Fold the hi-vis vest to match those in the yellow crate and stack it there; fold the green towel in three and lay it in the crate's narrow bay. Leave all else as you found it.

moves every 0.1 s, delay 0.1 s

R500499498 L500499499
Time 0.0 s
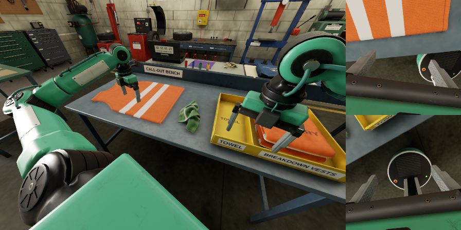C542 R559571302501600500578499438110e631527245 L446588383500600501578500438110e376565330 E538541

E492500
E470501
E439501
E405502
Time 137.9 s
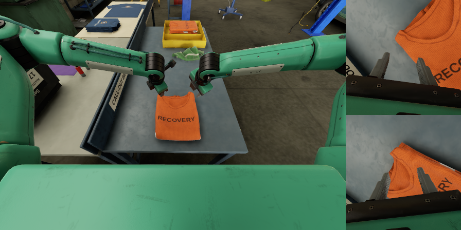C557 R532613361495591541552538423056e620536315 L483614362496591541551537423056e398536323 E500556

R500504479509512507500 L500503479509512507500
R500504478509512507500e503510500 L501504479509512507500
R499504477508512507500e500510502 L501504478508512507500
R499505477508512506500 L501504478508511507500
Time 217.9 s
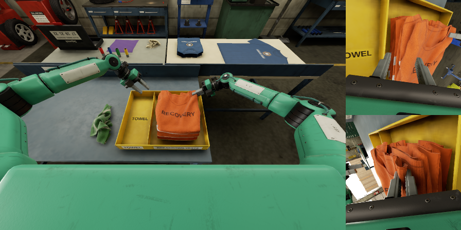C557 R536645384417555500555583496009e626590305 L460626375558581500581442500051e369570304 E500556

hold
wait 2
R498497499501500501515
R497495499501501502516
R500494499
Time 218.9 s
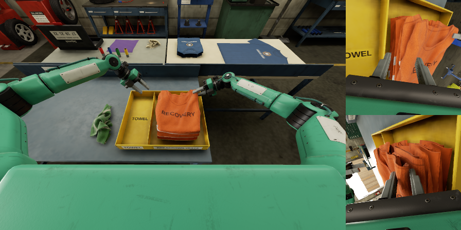C557 R538642384416554501554584496025e628590304 L460626375558581500581442500051e369570304 E500556

R515492499499500498500
R513492499499501497500
R513492499499501497525
R511492498499501497500
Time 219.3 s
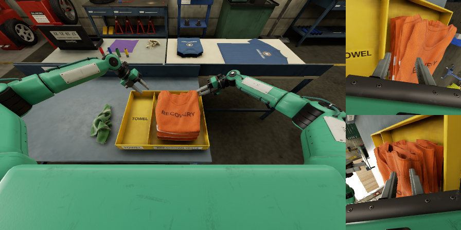C557 R544640384417556501556583495025e631588302 L460626375558581500581442500051e369570304 E500556

R509492498498501497500
R507492497498501495500
R506491497499501493500
R505490495499501492500
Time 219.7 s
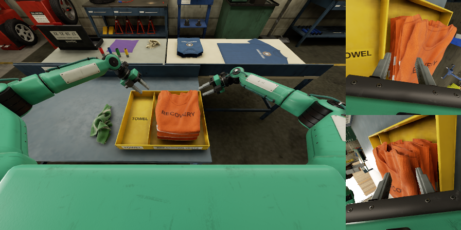C557 R548637383420560501560580492050e633584301 L460626375558581500581442500051e369570304 E500556

R505491493499502492500
R504491491499502492500
R504490490499501493500
R503489490498501493500
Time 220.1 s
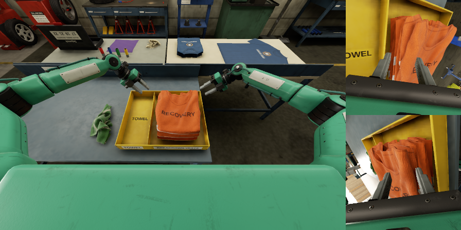C557 R551633381428569502569572489050e636578300 L460626375558581500581442500051e369570304 E500556

R503491489498501492500
R503490487499501492500
R503490485499501492500
R502489484498501492500e504483499
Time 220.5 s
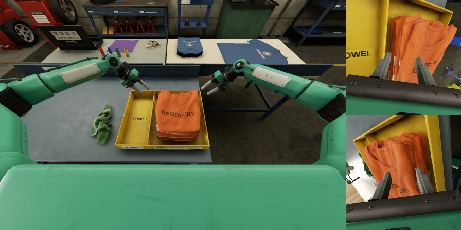C557 R552629377436577501576564487050e638572299 L460626375558581500581442500051e369570304 E500556

R502489485498501492500
R501490485499501493500
R500491486499501494500
R500492488499501495500
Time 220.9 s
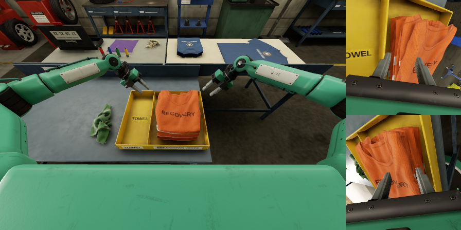C557 R553625371445583501582555484050e641566298 L460625375558581500581442500051e369570304 E500556

R500494491499501496500
R500497494
hold
hold
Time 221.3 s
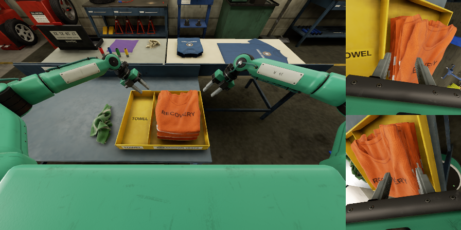C557 R553623367450586501585550482050e641563298 L460625375558581500581442500051e369570304 E500556

hold
B500502500
B500507500
B501515500
B501523500
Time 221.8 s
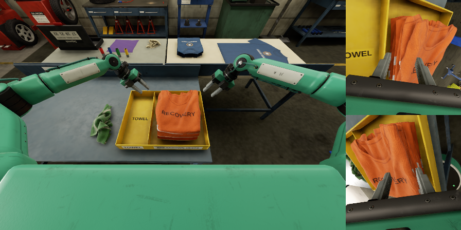C557 R553623367449586501585550482050e641563297 L460625375558582500582442500051e368570304 E500556

B501531500
B501539500
B502546500
B502552500
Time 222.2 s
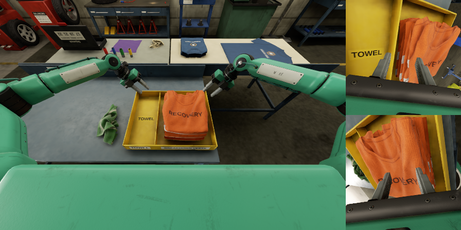C557 R552623367449586501585550482050e641563298 L460625375558582500582442500051e368570304 E500556

B502557500
B502562500
B502565500
B503569500
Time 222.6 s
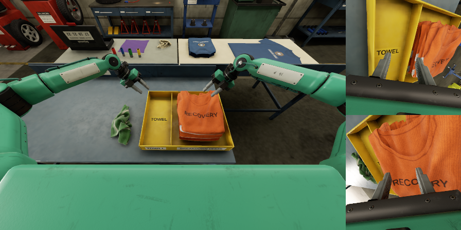C557 R553623367449586501585550482050e641563297 L460625375558582500582442500051e369570304 E500556

B503572499
B503574499
B502573500
B502573501
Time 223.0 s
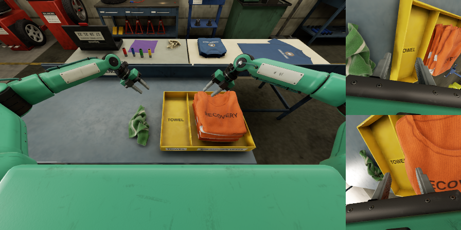C557 R553623367449586501585550482050e641563297 L460625375558582500582442500051e369570304 E500556

B502571500
B503569500
B503565500
B502562500
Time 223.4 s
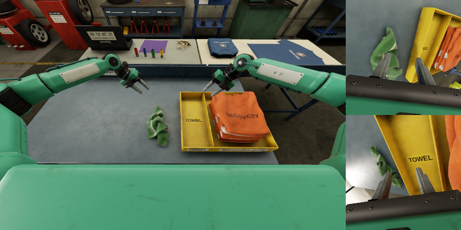C557 R553623367450586501585550482050e642563298 L461625375558581500581442500051e370570305 E500556

B502557499
B502551500
B502544500
B501537500
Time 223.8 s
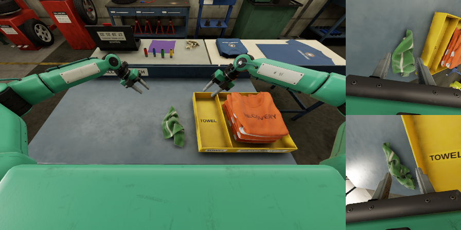C557 R553623367450586501585550482050e642563297 L461625375558581500581442500051e370570304 E500556

B501530500
B501523500
B501514500
hold
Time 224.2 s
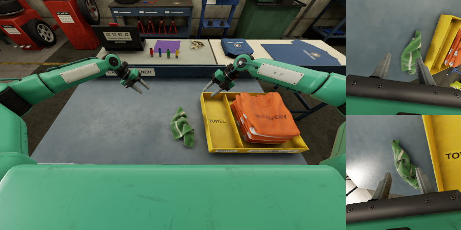C557 R553623367450586501585550482050e642563297 L461625375558581500581442500051e370570304 E500556

hold
hold
hold
hold
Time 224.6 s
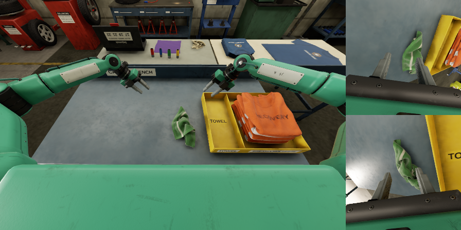C557 R553623367449586501585550482050e641563297 L460625375558582500582442500051e369570304 E500556

hold
L501500496502502501487
L504502492504504502500
L507504488506507502500
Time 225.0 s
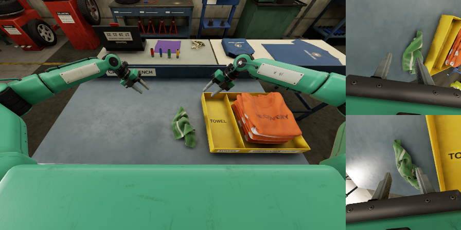C557 R553623367450586501585550482050e642563297 L461626375558582500582442498038e369570304 E500556

L508506486507509503500
L509507483508510504500
L510508481509511504500
L512509481510512504500
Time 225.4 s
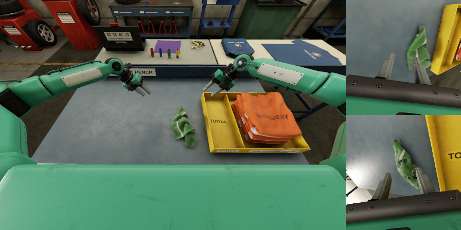C557 R553623367449586501585550482050e641563297 L464628369554584502583447483038e369570304 E500556

L513510480510513505500
L514510480510513505500
L514511481510512504500
L515512481510512504500e505501505
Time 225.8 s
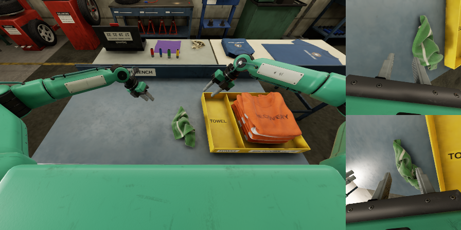C557 R553623367449586501585550482050e641563297 L469633362549587505581457461038e369571304 E500556

L515512480510512505500
L516512481510512505500
L516512481510512504500
L516513481510512504500
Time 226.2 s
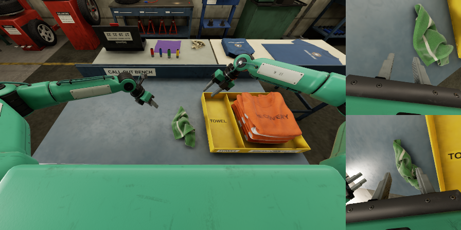C557 R553623367449586501585550482050e641563298 L476638354544589510575469441038e371571306 E500556

L516513481510512505500
L517514481510512505500
L517514481509512504500
L518514481510512504500
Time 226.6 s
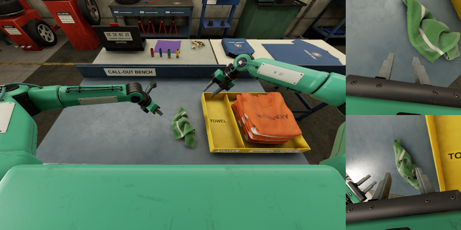C557 R553623367449586501585550482050e641563298 L483644346541590515565484426038e375574309 E500556

L518514481510512504500
L519515481508512504500
L518515482505511503500e518507511
L519516481502511502500
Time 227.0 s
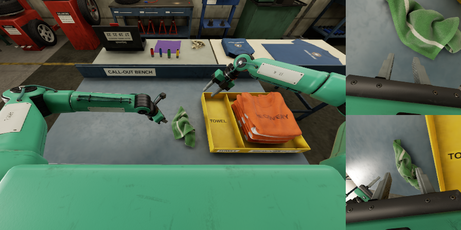C557 R553623367449586501585550482050e641563298 L491650339539590520551498414038e381579312 E500556

L521516481500511501500
L522518481499510501500
L522518481500510501500
L521517482500510501500
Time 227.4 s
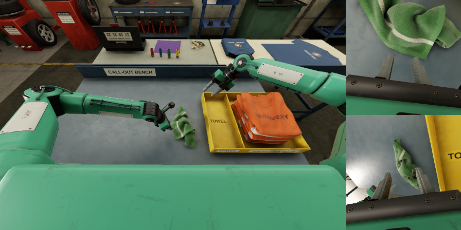C557 R553623367449586501585550482050e641563298 L500657331539591516537500407038e389583317 E500556

L519515485500509501500
L515512488500507501500
L511508491500505501500
L505505494
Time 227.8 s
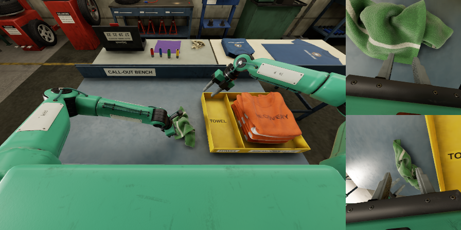C557 R553623367449586501585550482050e641563298 L508664325540591510525500403038e397588320 E500556

L501501497
L499499499
hold
hold
hold
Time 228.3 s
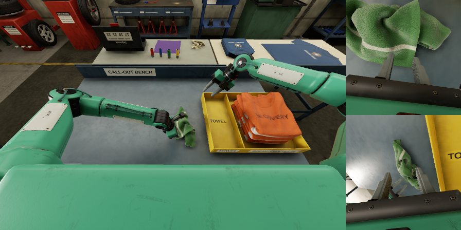C557 R553623367449586501585550482050e641563298 L509666324539591510522500403038e399589320 E500556

L499499500
L498499500
hold
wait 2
L499501499
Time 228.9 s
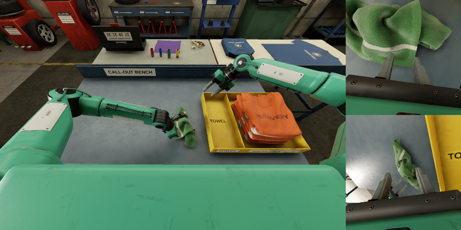C557 R553623367449586501585550482050e641563298 L509665324539591510523500403038e399588320 E500556

L499503498
L499506498
L500507498499500499500
L500508499
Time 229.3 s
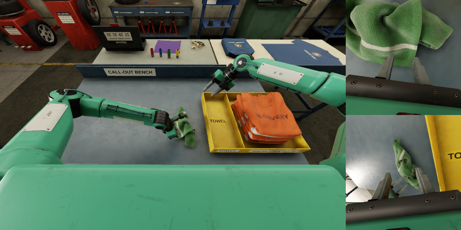C557 R553623367449586501585550482050e641563298 L509667324539591509522500403038e399589320 E500556

L499509499e503502500
L499509499
L499508499
L499506498
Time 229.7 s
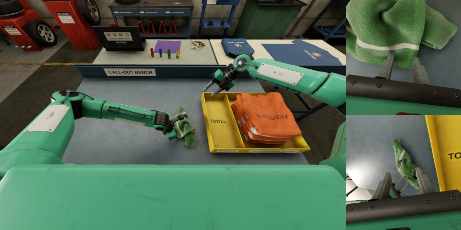C557 R553623367449586501585550482050e641563298 L509672324540591509523499403038e399591319 E500556

L499504499
hold
L500500499
L500500499
hold
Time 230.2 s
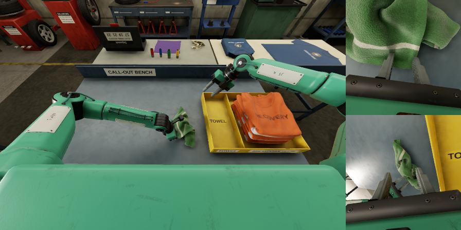C557 R553623367449586501585550482050e641563298 L509673323540591509523499403038e400592319 E500556

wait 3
L499501499
hold
L499501499
hold
L499502499
hold
hold
L499501499500500500494
hold
